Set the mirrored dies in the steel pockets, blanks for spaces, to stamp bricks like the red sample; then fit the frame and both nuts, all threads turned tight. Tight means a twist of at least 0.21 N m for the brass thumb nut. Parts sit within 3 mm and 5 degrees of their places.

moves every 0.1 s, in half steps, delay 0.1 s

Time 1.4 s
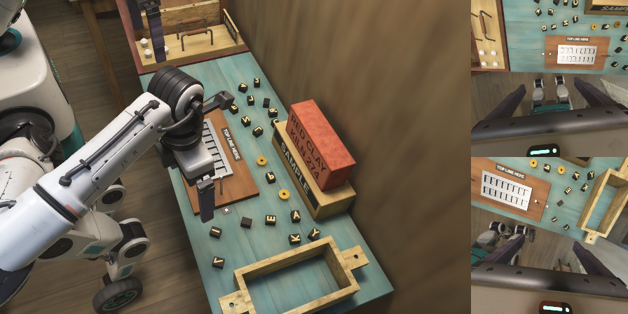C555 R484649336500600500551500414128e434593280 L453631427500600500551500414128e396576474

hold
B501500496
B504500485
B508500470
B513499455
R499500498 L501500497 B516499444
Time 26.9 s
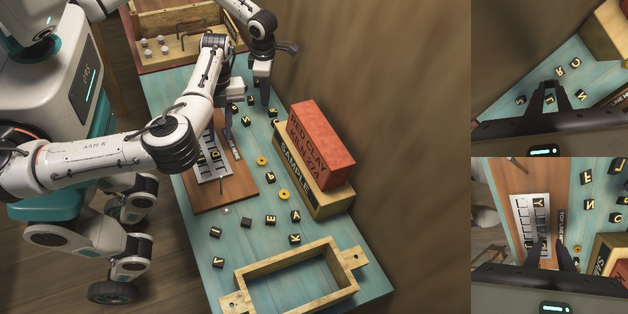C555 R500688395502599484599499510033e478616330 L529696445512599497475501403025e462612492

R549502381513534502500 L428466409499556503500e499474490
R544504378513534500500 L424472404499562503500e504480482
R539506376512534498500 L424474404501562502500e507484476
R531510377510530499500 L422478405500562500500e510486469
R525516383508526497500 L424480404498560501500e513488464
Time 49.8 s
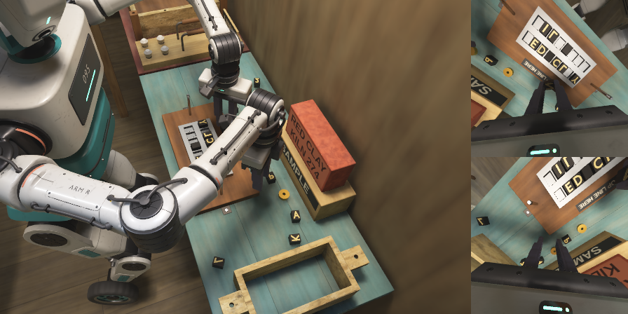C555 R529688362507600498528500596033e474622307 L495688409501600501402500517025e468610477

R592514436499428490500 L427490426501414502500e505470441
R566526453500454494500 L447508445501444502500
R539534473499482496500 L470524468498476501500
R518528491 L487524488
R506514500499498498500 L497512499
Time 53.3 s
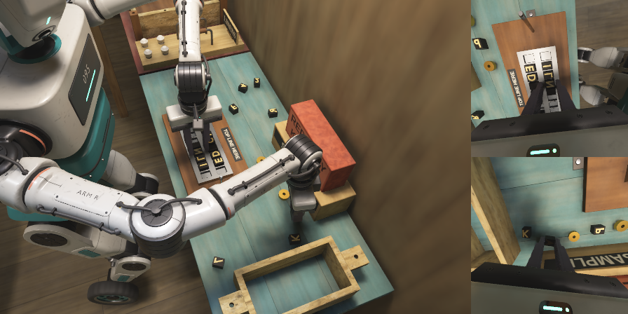C555 R546699350512599501494500600025e475629309 L481693395500600500406500466033e470610467

R434466570500538500500 L541476581509548501500e487496553
R425472582501550502500e503472516 L553486602511572500500e485504560
R420478586501556502500e508474529 L560492610515582499500e481504562
R418480586501556502500e510478539 L561496612516584497500e479504560
R418480586501556502500e510482547 L563496611515586495500e474506564
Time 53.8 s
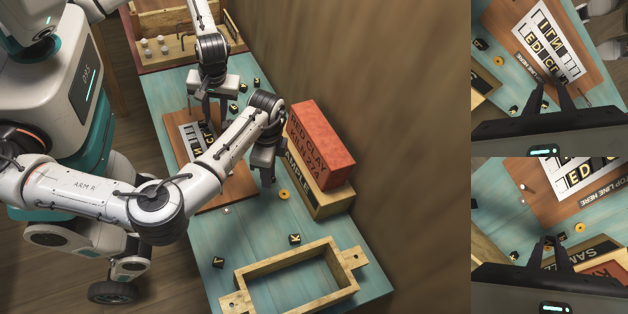C555 R524690373512599495540500592025e476621313 L496688423504599511405500531033e465609484

R419482588501556502500e512482557 L562498610514586493500e467506569
R419484588501556502500 L564500609511586490500e460510573
R418486586500558500500 L563500607511586488500e453516578
R419486588500558500500 L564500605508584487500e445520579
R419488588501554502500 L564504603506584487500e440524576
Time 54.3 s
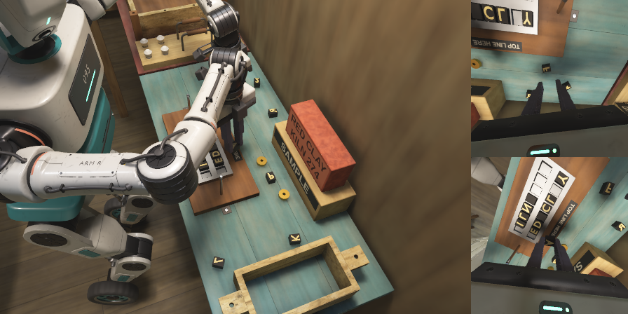C555 R501686397508599490581500559025e478616331 L513688453523597510457501590033e453613505

R422494585501546502500 L561510600506574487500e442526565
R427502577500536500500 L553516591504560488500
R449516554502520499500 L538524567502534493500
R473524531503508501500 L522530539501512497500
R489522510 L511524513
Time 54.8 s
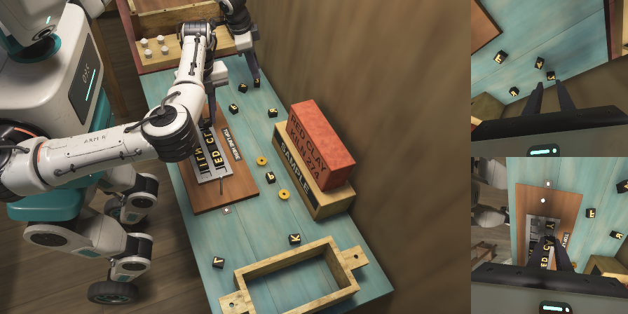C555 R486687414505599488594500535025e477616346 L525692473532595500499500600033e443619516

R497512503 L503512503
hold
hold
hold
R502512499499498498500 L502512499500498500500
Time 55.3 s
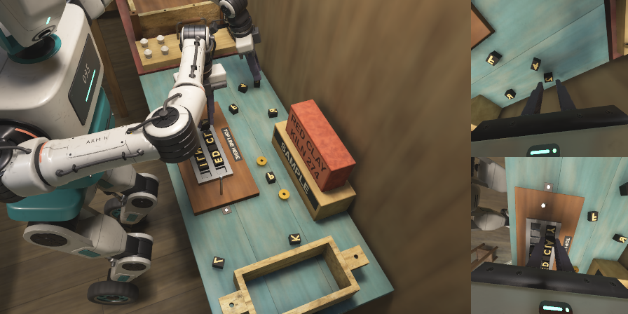C555 R485690415504599489594500534025e477618348 L526695474532595500500500600033e443620516

R502524499497498499500 L500524500499496498500
R500526500 L500530500
R498520501 L500528500
R500518500 L499520498
R502516499 L500512500
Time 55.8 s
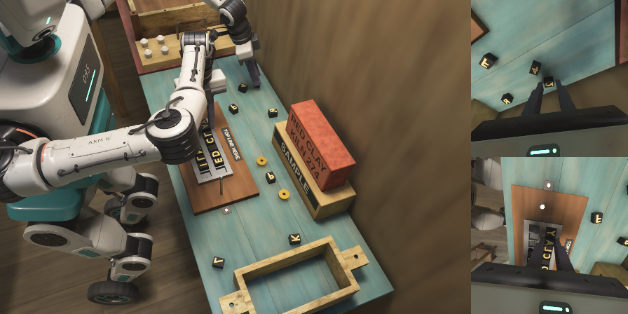C555 R485696415504599488594500535025e477621349 L526701474533594501498500600033e444623516

R500510500
L500502500
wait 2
R500502500500500500510 L500500500501500502467
R500502500500500500508
hold
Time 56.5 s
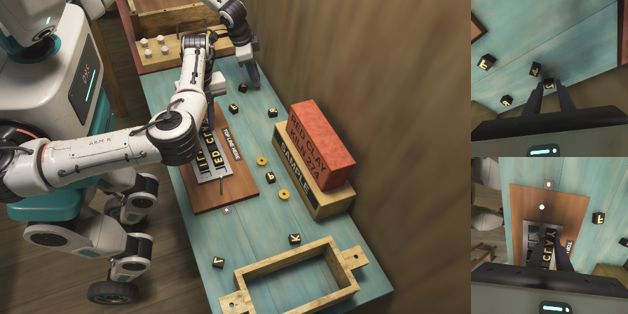C555 R485697415504599488594500535025e477621349 L526702474532595501498500600033e444623516

hold
hold
R500500500
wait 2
R500482500 L500482500
R504466494 L496462495499494498500
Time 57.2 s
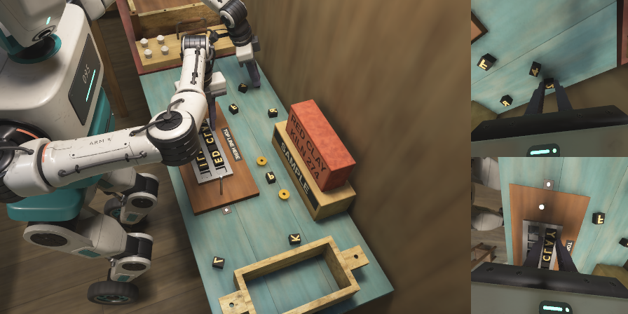C555 R485696415504599488594500535033e477621349 L526702474532595501498500600025e444623516

R522464471502502499500 L479442471499470498500e507468489
R541470443502504499500 L462432446500444500500e522454473
R558478418503506501500 L446444426501428502500e542454451
R567488406505508502500e500494411 L436464414501422502500e554460436
R573494400505508502500e495498408 L431476406501416502500e562466419
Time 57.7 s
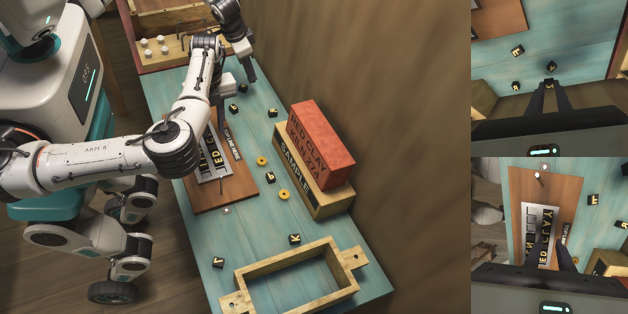C555 R495688401504599490595500532033e478618332 L516687461529594514455500590025e451612507

R575494395504508501500e491504414 L426482399498410501500e563468403
R577498392504510501500e487508420 L423488396500408500500e560476394
R578500392505510502500e486508431 L420490394501408502500e552484390
R578500392504510501500 L420494393499408503500e542490392
R577502394504510501500 L419498391498410501500e532494398
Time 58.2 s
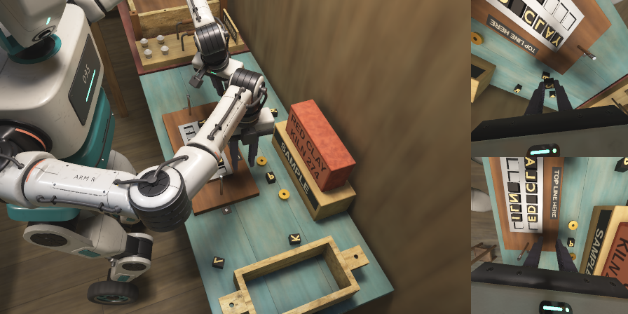C555 R516688372501600495597500523033e475619311 L496683433508594532403500526025e466606478

R577504394504508501500 L422502392500418500500e524500405
R579506394504508501500 L427508396500428500500e516506414
R577510394504508499500 L444520420498452501500e510512439
R575514399502508499500 L466530451497480499500
R558522424 L486526477
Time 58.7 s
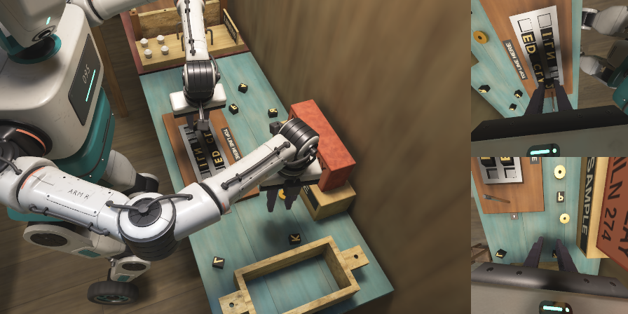C555 R536689345500600500599501516033e473622305 L478685409489594532406500467025e470607460

R537532453499502498500 L498514494
R518528479 L502506499
R509514495
R503504501
hold
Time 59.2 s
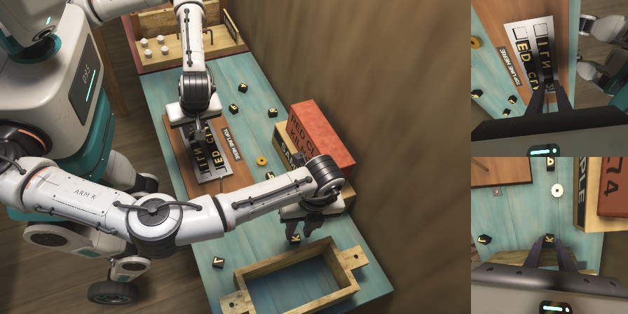C555 R545695333500600500599500514033e474627308 L476689406489595530406500465025e471609457

hold
hold
R500512500500498500500 L498510501
R498524501 L499522503
R500530500 L501524502
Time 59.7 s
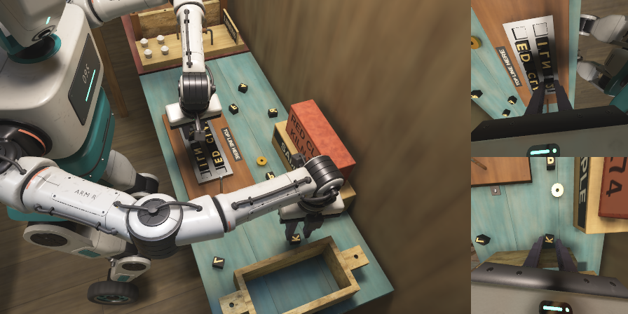C555 R545697333500600500599500515033e474627308 L476691406489595530406500465025e471610457

R500528500 L500520500
R500522500 L499518498
R500512500 L500516500
R500504500 L500510500
hold
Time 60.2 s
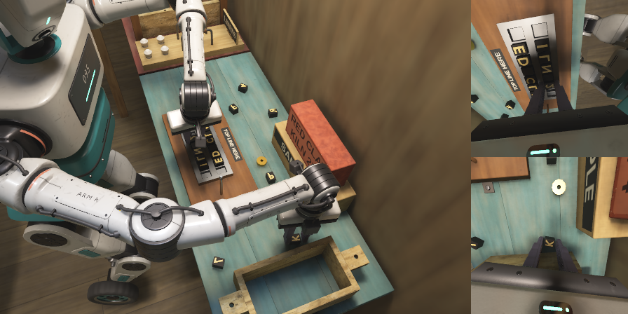C555 R545703333500600500599500515033e474631307 L476696406489595530406500465025e472613457

hold
hold
R500500500500500500467 L500500500501500502510
L500500500501500502508
L500500500500500500500
hold
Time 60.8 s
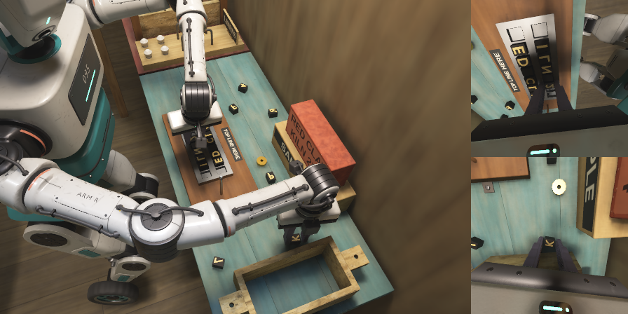C555 R545703333500600500599500515025e474631307 L476696406488595531406500465034e472613457

hold
hold
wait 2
R501486502 L501482502
R497472510 L505466507500502500500
R491462539500496500500 L520462531497512499500
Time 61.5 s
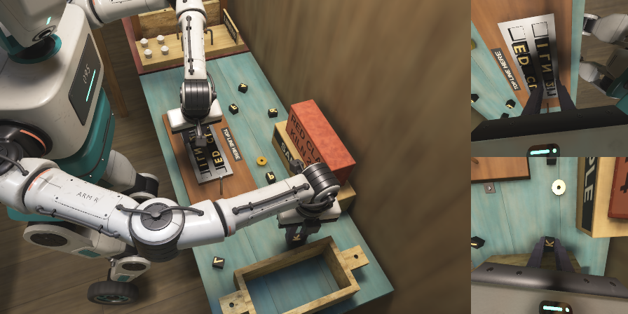C555 R545700334500600500599500514025e474629307 L477692406489595530406500466033e472612458

R480462569500494500500e503474509 L536468561496522499500e487476564
R462464592500492500500e501472508 L555478591491536499500e480482594
R445468598500490500500e499478504 L565488606489548498500e472496614
R430472597500490500500e498482501 L570496613489554500500e467510616
R419476590501490502500e497482499 L570500613487554500500e458514610
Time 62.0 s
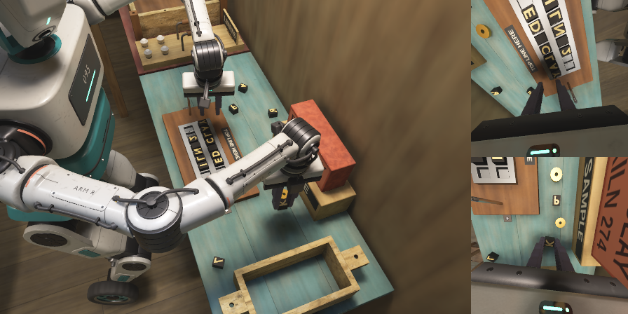C555 R532691357501600499597499522025e474623309 L492687431500597524400500501033e465609484

R411478578503490501500e495482493 L569502611488554502500
R401480569501490502500 L569504611490554501500
R395482556501490502500 L566510610491550503500
R389486546501490504500 L562516603491546503500
R387492529501492504500e492490484 L546528575494530502500
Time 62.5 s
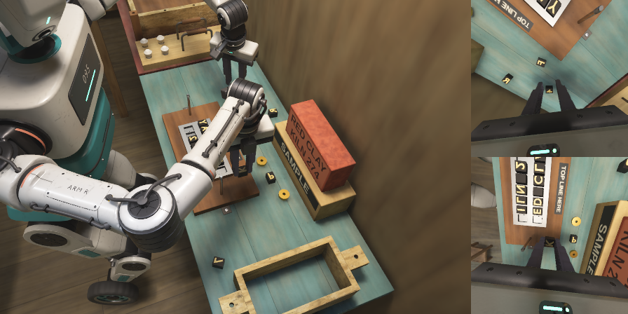C555 R505686375501600500595499532025e473619306 L510689461505599511412500547033e453616506

R395500516501492502500e490486482 L527536546
R423514504e493500486 L511528519e499506503
R455526499e498514488 L504512505
R480522498e500512494 L501502497
R496512499e500502500
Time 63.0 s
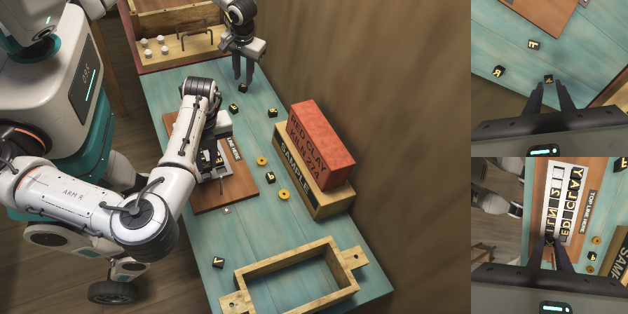C555 R487689377501600500594499535025e472619303 L514695467506599510414500551033e452618508

R500504500e501502502
hold
hold
L500500500500502500500
hold
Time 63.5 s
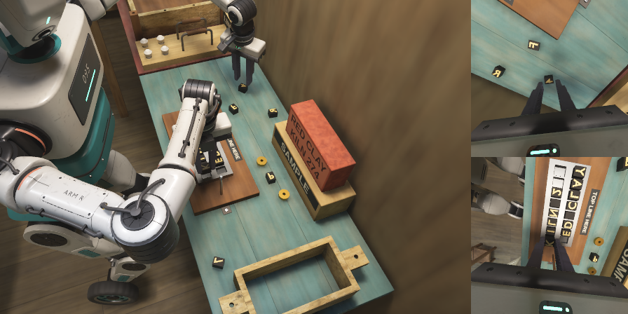C555 R487690377501600500594499535025e472620303 L514695467506599510414500551033e452618508

hold
R500512500 L502512499500502500500
R502524499 L502524499
R500524500 L500530500500502500500
R500518500 L500528500
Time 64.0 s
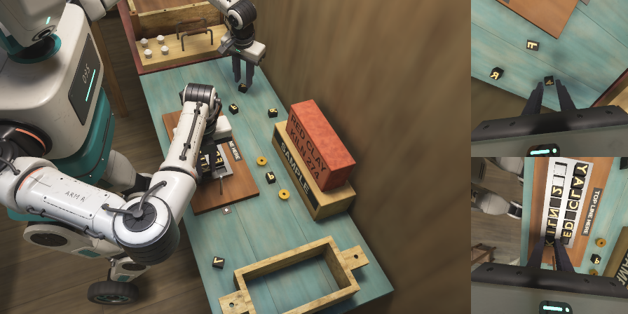C555 R487694377500600500594500535025e472622303 L514699467506599510415500553033e453620508

R500518500 L500522500
R500518500 L500514500
hold
R500502500
L500500500
hold
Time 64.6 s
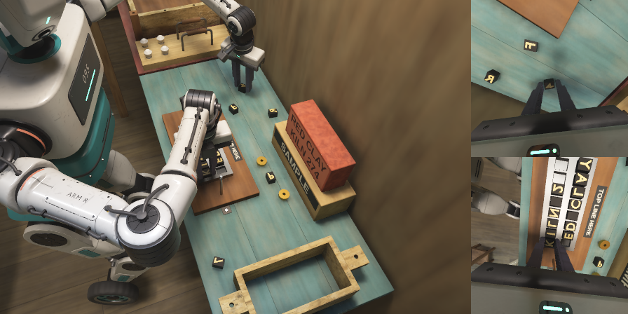C555 R487697377500600500594499535025e472623303 L514703467506599510415500553033e453622508

R500502500500500500510 L500500500500500500467
R500502500500500500508
hold
hold
hold
hold
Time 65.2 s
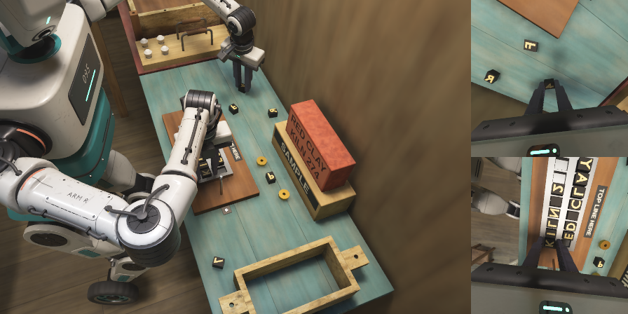C555 R487697377500600500594500535033e472623303 L514703467506599510415500553025e453622508

hold
hold
R500484500 L499486498
R501464496498502501500 L495470493500496500500
R495446474496512499500 L475458471500484500500
R488440449491526499500e479460469 L453456445502470499500
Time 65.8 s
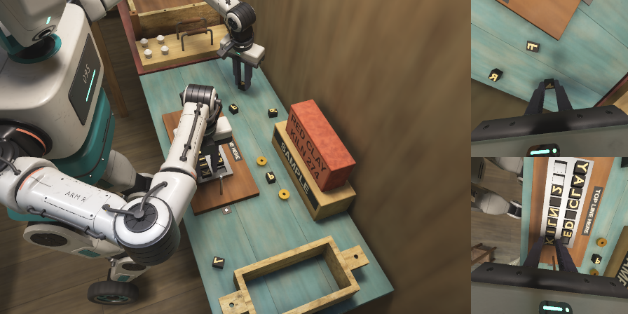C555 R487690374501600499595500531033e471620302 L511697465506599510413500549025e452620508

R489450415486536496500e467460454 L437458423502458499500
R492468388482544498500 L427466413500450500500e517468471
R500482375481546500500 L424472410501446502500
R510492373482546502500 L423474408501446502500
R522502376484540502500 L422478406501446502500
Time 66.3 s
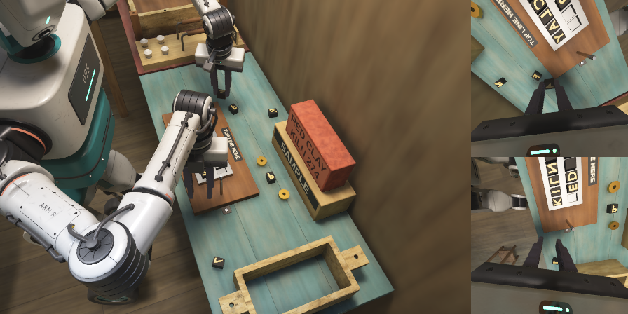C555 R487682345499599484600500492033e460615286 L492688441501599513400501505025e458612499

R530510379486532503500 L421482407498446501500e527474444
R540526391492518501500 L423488408498450501500e526474440
R543540406 L431496418499458503500e525482438
R534552439 L452512441499474503500
R522554471 L473526467
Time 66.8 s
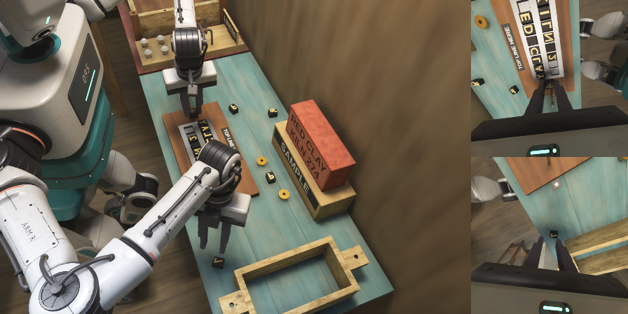C555 R496690319495598479597500476033e451620276 L473686419496599513406500466025e465607484

R510538492 L489524487
R504516499 L499512496
R500504500 L500504500
hold
hold
hold
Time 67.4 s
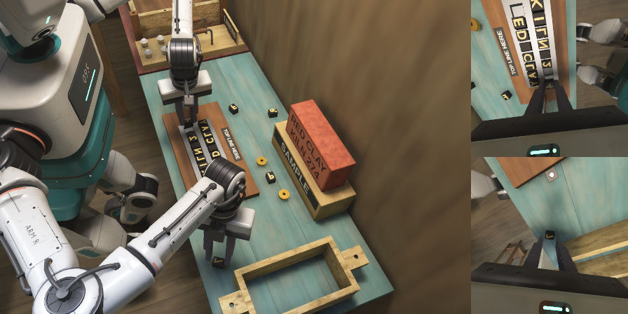C555 R497695317495598478597500477033e451622275 L472690417495599512406500465025e466608482

R498512501 L500512500
R498524501 L498522501
R500530500 L498524501
R502528499 L500518500
R500520500 L502518499
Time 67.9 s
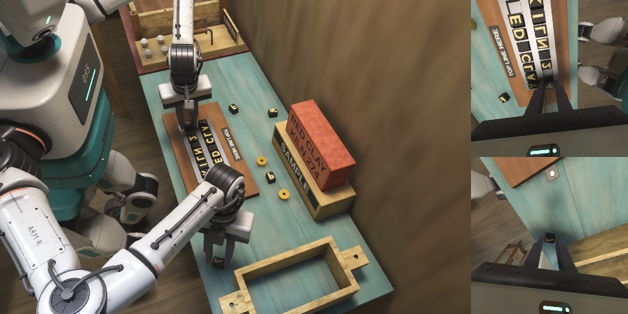C555 R497700317495597478597500477033e452624276 L472694417495599512406500465025e466610482

R501512502 L500516500
L500510500
R500502500
hold
hold
R500500500501500502467 L500502500500500500510
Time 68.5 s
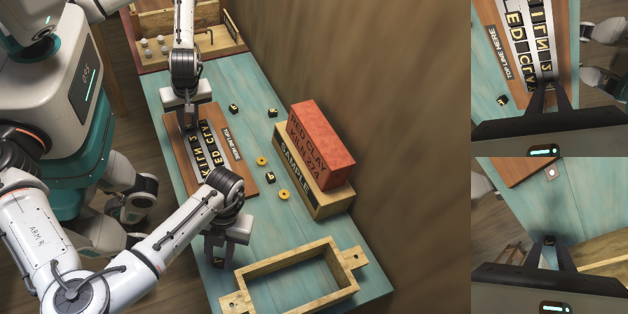C555 R497703318495598478597500477033e452625276 L472697417495599512406500465025e467612482

Re501490502 L500502500500500500508
hold
hold
hold
hold
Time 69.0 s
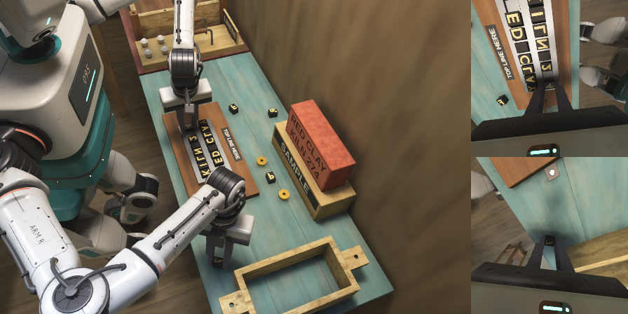C555 R497703318495598479597500477025e452624276 L472697417495599512406500465025e467613482

hold
L500500500
hold
hold
R498482501 L500482500
R496462508500506500500 L503462501500494500500e492474503
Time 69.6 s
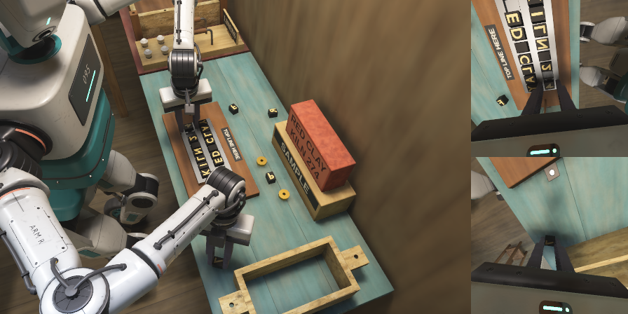C555 R497701318494598479597501477025e452624276 L472695417495599512406500465033e467612482

R489444536497532499500 L517448507498468501500e487470511
R482436568498562501500 L536446513496440501500e484476521
R474446596500584500500 L555458517494418502500e484488527
R470464612500598500500 L566472519494404500500e486496526
R466476620501604502500 L571484520493398498500e486498526
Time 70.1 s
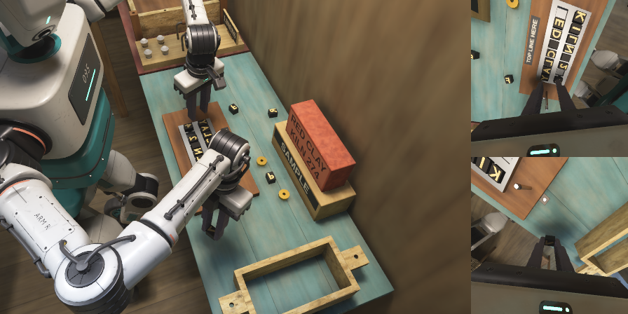C555 R491687337484597484567499425025e460617286 L483683421489599504443497418033e463607488

R468482626503606501500 L573490521493398498500e487496524
R468488626502604499500 L576494522494398496500e490498519
R470492625500604500500 L578496521495398493500e490496514
R471494627502606499500 L578498523495398493500e493494509
R473494628502606499500 L579500525497398492500e495492504
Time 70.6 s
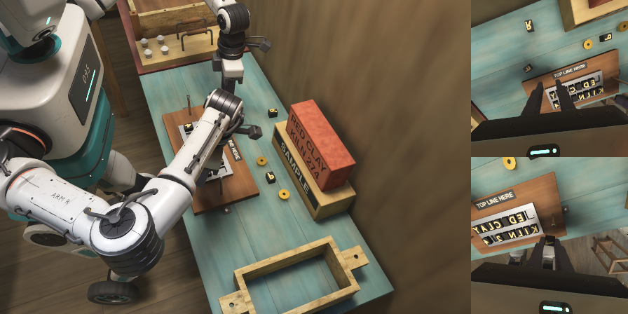C555 R483684372479598505474499403025e468613299 L504682427497599490536492407033e460606492

R474496626502606499500 L579502525499398492500e500492494
R476500625502602499500 L579506525499398492500e504490486
R476504623504592499500 L578508528501398491500e507490478
R479510614504576499500 L576512530502398493500e514494467
R484524582502544499500 L575522531504400492500e521502457
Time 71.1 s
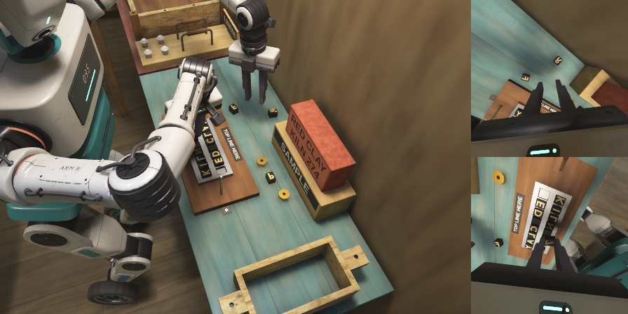C555 R475685405490598519409499459025e473605319 L526683435512599495597488477033e462604487

R492530549 L571534528504408494500e525512451
R497524522 L551548518502440495500
R500512506 L527554510501474497500
R500504500502500499500 L510540505
R500502500 L503518501
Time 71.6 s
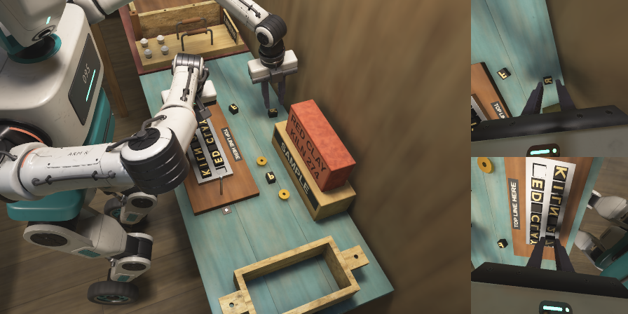C555 R474689412492597521406500465025e474606325 L537695440514599503596485524033e467610479

R500500500
hold
hold
R500512500 L499512498
R500522500 L499524498
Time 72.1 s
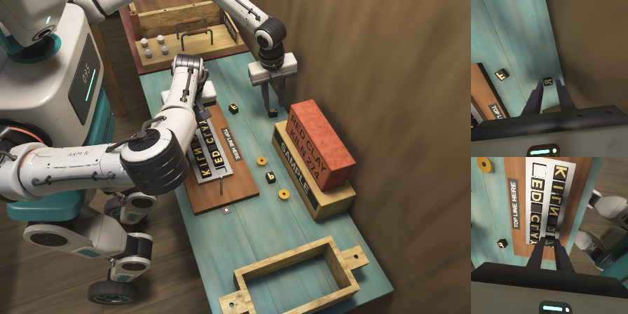C555 R474691412492597521406500465025e475606325 L537696439515599503596485524033e468610479

R500524500 L499530498502500499500
R500520500 L500528500
R500518500 L498522501
R500516500 L500514500
R500510500
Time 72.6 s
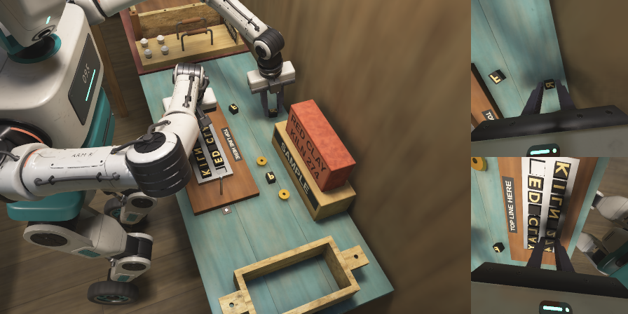C555 R474696412492597521406500465025e476609326 L537703439515599504596484523033e469613478

hold
hold
R500502500500500500510 L500500500500500500467
R500502500500500500508
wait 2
R500500500
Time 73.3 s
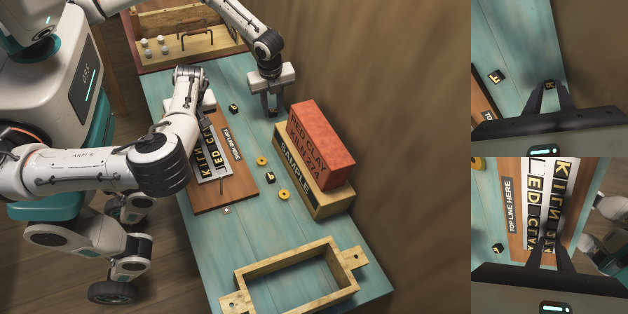C555 R474697412492597521406500465035e476609326 L537703439515599504596484523026e469614478

hold
hold
hold
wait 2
R500482500
R502460495500498500500 L500496500
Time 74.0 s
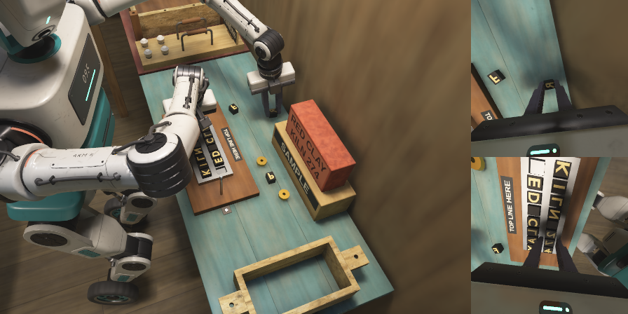C555 R474695412492597521406500465033e475609325 L537703439515599504596484523026e469614478

R515434476498486501500 L498482501500502500500
R528422452496472499500 L497464497500508500500e492478503
R545430425495458498500 L488448479499538503500e489472506
R559450403494448496500 L476440462499570504500e489478512
R568466391494444496500 L467450450499590504500e493484509
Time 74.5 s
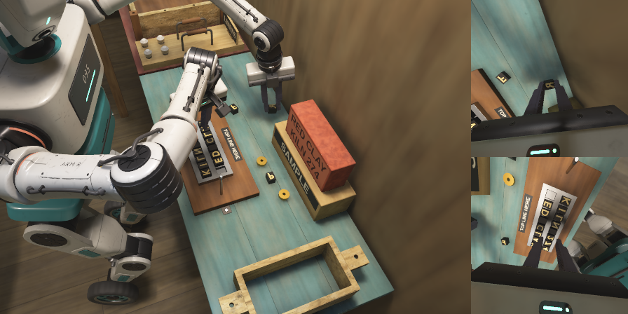C555 R484678396489598515421500439033e472605313 L534692435515599500599485495026e467609480

R569476389492442494500 L460466440502598506500
R571484388493442492500e485506457 L456476435502600506500
R571488388493442492500e483506459 L456482435502602506500
R573490387495442491500e485508463 L454488436504602505500
R573492387495442493500 L454490436505600502500
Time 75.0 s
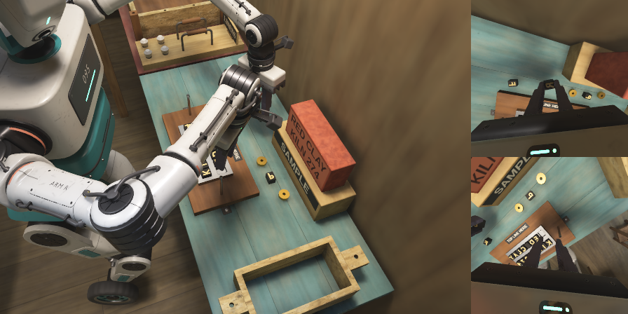C555 R503673365490599505465501407033e467608300 L523686418505600492554491416026e468609477

R573494387497442491500 L453492434505600502500
R573496389497442491500 L454494436505602502500e511504458
R575498389499442490500 L455494438504602501500e509500454
R574500391499444490500 L457496437504600501500e509504452
R572506392499452492500 L457498437504600499500e509506452
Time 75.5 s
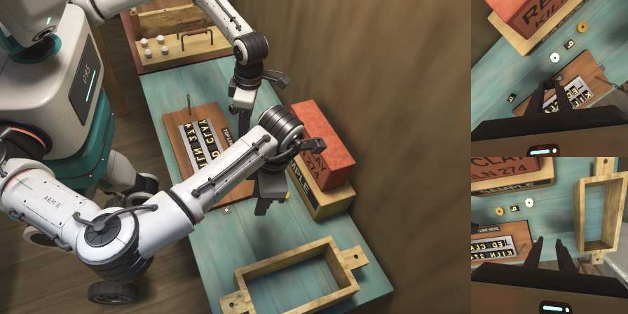C555 R524671335497600500518501402033e464612292 L510684400498600496462495408026e471610465

R567512400500464494500 L457500437506600498500e505504449
R549522428499480496500 L456504435503596497500e505506447
R530530458499492496500 L456510435503586497500e503508448
R516524484 L465522449501552497500
R507512495 L477530466499520498500
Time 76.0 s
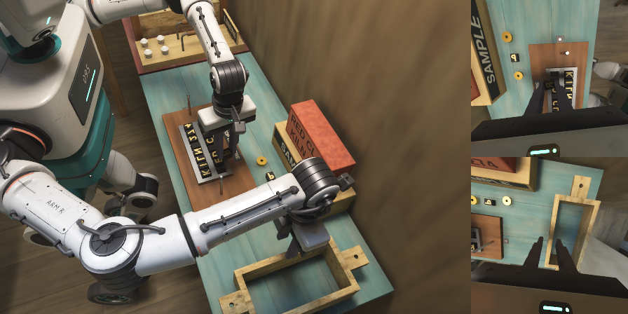C555 R535677318500600501535501406033e465616292 L499686383499600501407500462026e472612452

L490524484
L497512497
L500504500
hold
hold
hold
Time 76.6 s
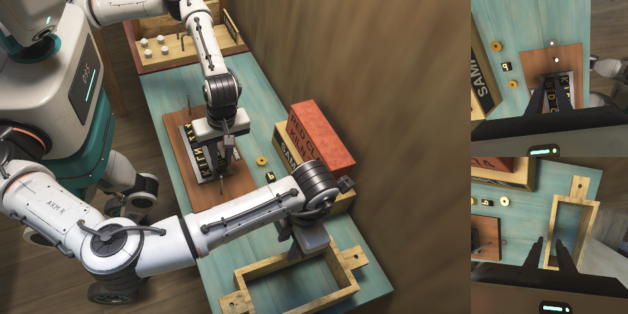C555 R535677318500600500535500406033e465616292 L497690381500600501407500464026e472614450

R500514500 L500500500498500507500
R501532497 L500502500496500514500
R501550497 L500508500495500517500
R499558498 L498510501496500514500
R500558500 L497512499
